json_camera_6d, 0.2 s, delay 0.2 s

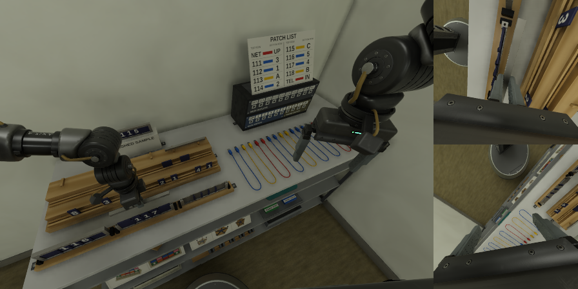R 244 36 383, 0 68 73, -97 -17 16, 110. L -281 210 620, 0 68 73, -40 -67 63, 12. Camera 709, 0 -68 -73
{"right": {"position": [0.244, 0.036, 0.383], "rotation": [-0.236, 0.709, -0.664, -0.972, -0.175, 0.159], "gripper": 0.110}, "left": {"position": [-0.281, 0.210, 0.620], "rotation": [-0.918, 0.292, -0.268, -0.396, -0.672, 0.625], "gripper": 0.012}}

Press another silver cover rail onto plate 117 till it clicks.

{"right": {"position": [0.244, 0.035, 0.383], "rotation": [-0.236, 0.709, -0.664, -0.972, -0.174, 0.159], "gripper": 0.110}, "left": {"position": [-0.271, 0.242, 0.621], "rotation": [-0.918, 0.291, -0.269, -0.396, -0.668, 0.630], "gripper": 0.000}}
